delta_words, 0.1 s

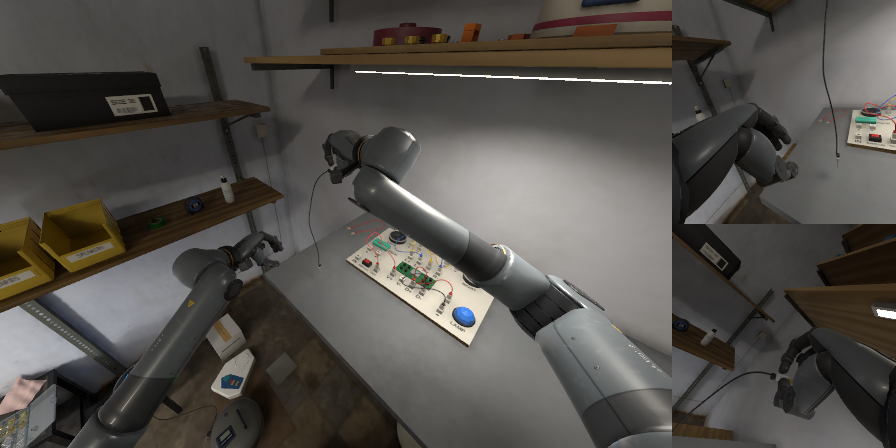R -5 213 536, -23 79 57, -34 -61 71, 1, tips 17 32 108, 25 54 109, 6 44 68, -13 41 60. L -174 455 471, 48 82 32, 3 35 -94, 29, tips 17 -24 124, 26 -69 125, 6 -70 124, -13 -40 66. Base. Head 0 36. Camera 1470, 0 59 81, 100 0 0

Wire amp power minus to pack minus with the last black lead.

R left 4 up 35 near 3 tipaway 2 ccw 1 tipleft 3 close 1t501503499i500497499m500500500r500500500 L right 27 down 24 away 5 tipaway 5 cw 1 tipright 7 close 1t500500500i500500500m500500501r500500500 B500500500
